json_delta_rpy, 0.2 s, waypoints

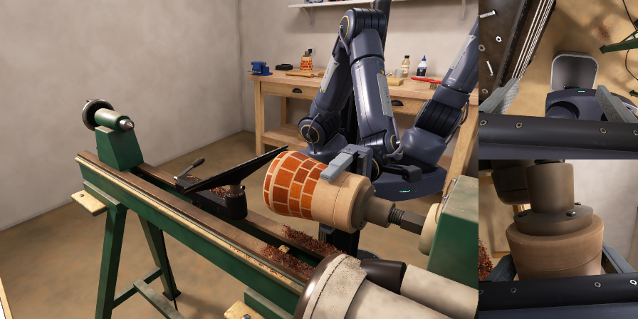R 588 -346 1096, 69 -72 -9, 5 -8 100, 98. L 376 191 1204, 0 0 -100, 0 -100 0, 110. Camera 1022 -510 1384, -91 3 -42, 6 100 -4

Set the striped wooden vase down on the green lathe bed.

{"right": {"position": {"x": -0.6, "y": 2.8, "z": 9.5}, "rotation": {"roll": -17.1, "pitch": -15.0, "yaw": 2.3}, "grip": 0.81}, "left": {"position": {"x": 0.0, "y": 1.4, "z": -0.3}, "rotation": {"roll": -0.1, "pitch": 0.0, "yaw": 0.0}}}
